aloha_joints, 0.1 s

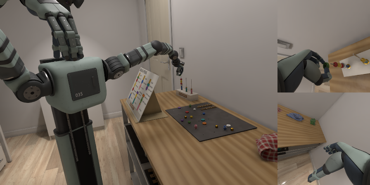R joints 158 27 53 78 75 -32 -44, 516 -220 467, 0 0 -100, 100 0 0, 81, tips 13 -10 103, 18 89 104, 3 90 105, -11 90 102. L joints 135 64 -99 51 -37 -17 43, 66 856 166, -14 -1 -99, 7 -100 0, 8, tips 15 -24 90, 15 -52 91, 6 -37 54, -8 -36 48. Torso joints 730. Base. Camera 886 -377 482, -70 65 -28, 70 71 -9
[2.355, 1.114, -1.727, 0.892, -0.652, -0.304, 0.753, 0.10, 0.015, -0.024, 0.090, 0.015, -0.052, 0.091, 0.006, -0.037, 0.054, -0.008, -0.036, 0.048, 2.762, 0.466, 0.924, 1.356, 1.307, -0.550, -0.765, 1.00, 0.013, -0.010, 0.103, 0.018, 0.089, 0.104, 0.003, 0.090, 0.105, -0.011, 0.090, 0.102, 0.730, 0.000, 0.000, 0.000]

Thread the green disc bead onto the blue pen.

[2.415, 1.146, -1.747, 0.808, -0.681, -0.387, 0.769, 0.00, 0.015, -0.028, 0.089, 0.015, -0.049, 0.090, 0.006, -0.037, 0.055, -0.008, -0.036, 0.048, 2.762, 0.466, 0.924, 1.356, 1.307, -0.550, -0.765, 1.00, 0.013, -0.010, 0.103, 0.018, 0.089, 0.104, 0.003, 0.090, 0.105, -0.011, 0.090, 0.102, 0.730, 0.000, 0.000, 0.000]
